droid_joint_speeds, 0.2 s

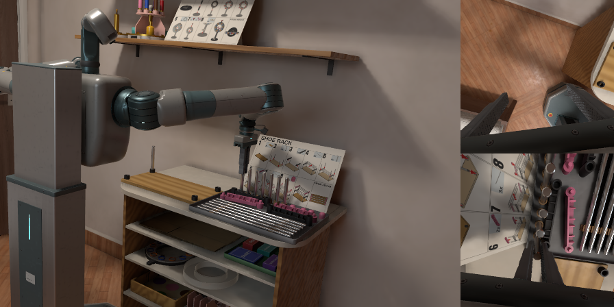R joints 103 43 -117 91 -81 72 -43, 655 -309 122, 0 0 -100, -100 5 0, 15. L joints 92 84 -74 123 -80 104 -118, 419 481 260, 0 0 -100, 39 -92 0, 128. Torso joints 665. Base. Camera -956 -1132 602, 85 47 -22, 50 -86 8

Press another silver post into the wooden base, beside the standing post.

[0.18, -0.10, 0.02, 0.25, 0.09, 0.09, 0.31, 1.00, 0.00, 0.00, 0.00, 0.00, 0.00, 0.00, 0.00, 0.00, 0.000, 0.000, 0.000, 0.00]
